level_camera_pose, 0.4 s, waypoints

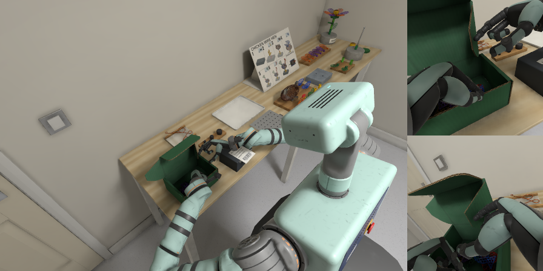R -51 731 604, -69 38 -62, -67 0 74, 35, tips 12 6 104, 13 71 105, 6 36 63. L -53 801 546, 42 82 39, 67 1 -74, 0, tips 10 -37 103, 15 -40 105, 6 -38 53. Base. Camera 1698, -5 71 70, 100 8 0
R487683401431538438433500574035t500500500i500500500m500500500 L487700386542582539567501426000t500500500i500500500m500500500 B500500500

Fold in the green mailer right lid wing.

R496683392431538438433500574035i500500501 L487701386543582539567500426000t508468480i508535474
